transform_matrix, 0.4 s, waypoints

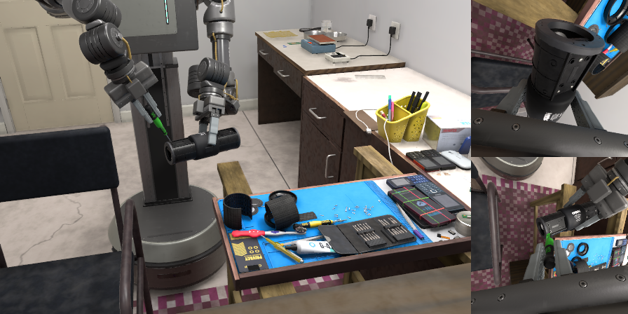R 630 8 238, -18 40 -90, -29 85 44, 16. L 574 143 120, 60 -21 -78, 79 30 53, 69. Camera 1620 48 611, -88 15 -46, 18 98 -3
right matrix: -0.938 -0.294 -0.182 0.630 -0.344 0.848 0.404 0.008 0.036 0.442 -0.896 0.238; gripper: 0.016
left matrix: -0.120 0.795 0.595 0.574 0.931 0.298 -0.210 0.143 -0.344 0.529 -0.776 0.120; gripper: 0.069

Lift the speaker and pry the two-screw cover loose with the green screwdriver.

right matrix: -0.938 -0.259 -0.230 0.632 -0.344 0.773 0.533 -0.004 0.039 0.579 -0.814 0.228; gripper: 0.000
left matrix: -0.119 0.787 0.605 0.573 0.924 0.311 -0.224 0.142 -0.365 0.532 -0.764 0.124; gripper: 0.050
